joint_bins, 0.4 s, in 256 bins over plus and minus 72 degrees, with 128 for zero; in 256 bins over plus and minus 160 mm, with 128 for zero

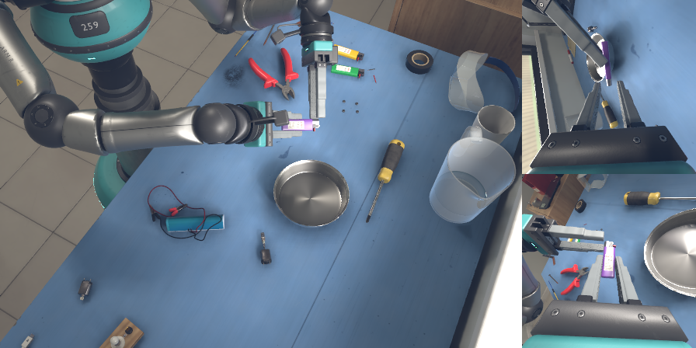R joints 68 -13 -82 66 -84 51 5, 304 339 95, -25 74 -63, 79 -22 -57, 23. L joints -21 16 62 127 75 -87 62, 284 393 91, 79 -22 -57, -59 -7 -80, 30. Torso joints 147. Camera 844 114 885, -49 14 -86, 28 96 -1

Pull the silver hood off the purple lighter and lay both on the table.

128 128 128 128 128 128 128 1 129 127 125 127 125 130 128 96 128
